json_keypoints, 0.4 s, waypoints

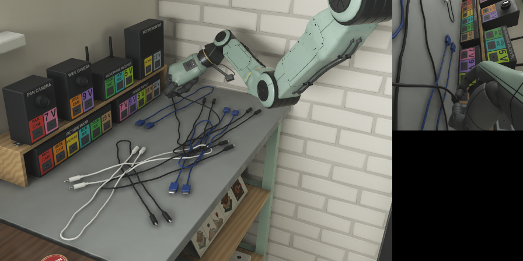R 699 -362 45, 51 -28 -82, 52 86 3, 0, tips 22 42 128, 27 67 131, 8 54 76, -14 52 68. Base. Camera -47 1004 707, 39 -80 -46, -90 -45 2
{"arm": {"points": [637.8, -328.7, 142.7, 693.5, -370.5, 44.4, 703.8, -353.3, 45.0], "thumb": [22.1, 42.2, 128.3], "index": [27.2, 67.3, 131.1], "middle": [8.1, 53.9, 76.1], "ring": [-13.7, 51.6, 67.5]}, "base": [0.0, 0.0, 0.000]}

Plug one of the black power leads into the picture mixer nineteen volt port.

{"arm": {"points": [608.8, -263.1, 139.8, 672.5, -289.3, 41.1, 677.9, -270.0, 41.5], "thumb": [24.0, 56.5, 121.3], "index": [27.3, 52.7, 122.5], "middle": [8.1, 53.9, 76.0], "ring": [-13.8, 51.4, 68.0]}}
